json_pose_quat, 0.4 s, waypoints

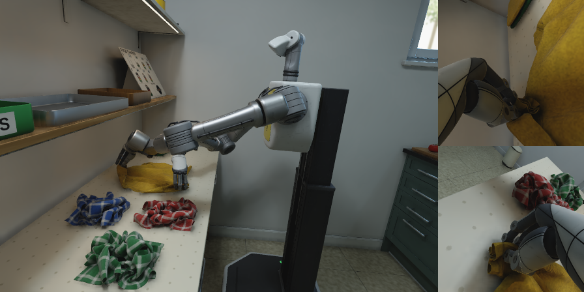R 499 61 816, 1 -3 -100, -26 97 -3, 0, tips 19 50 131, 31 59 134, 6 65 134, -11 60 132. L 825 -7 865, 53 5 -85, -31 94 -14, 0, tips 17 -43 135, 24 -58 136, 8 -59 137, -11 -52 132. Base. Camera 250 1104 1313, 8 -96 -26, -99 -10 7
{"right": {"position": [0.499, 0.061, 0.816], "rotation": [0.001, -0.131, 0.991, -0.015], "gripper": 0.000, "thumb": [0.019, 0.050, 0.131], "index": [0.031, 0.059, 0.134], "middle": [0.006, 0.065, 0.134], "ring": [-0.011, 0.060, 0.132]}, "left": {"position": [0.825, -0.007, 0.865], "rotation": [0.274, -0.172, 0.946, -0.024], "gripper": 0.000, "thumb": [0.017, -0.043, 0.135], "index": [0.024, -0.058, 0.136], "middle": [0.008, -0.059, 0.137], "ring": [-0.011, -0.052, 0.132]}, "base": [0.000, 0.000, 0.000]}

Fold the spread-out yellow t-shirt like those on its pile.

{"right": {"position": [0.497, 0.060, 0.818], "rotation": [0.000, -0.131, 0.991, -0.017], "thumb": [0.022, 0.079, 0.115], "index": [0.021, 0.039, 0.126], "middle": [0.006, 0.055, 0.130], "ring": [-0.011, 0.057, 0.132]}, "left": {"position": [0.825, -0.008, 0.865], "thumb": [0.023, -0.085, 0.113], "index": [0.020, -0.034, 0.124], "middle": [0.006, -0.044, 0.129]}}
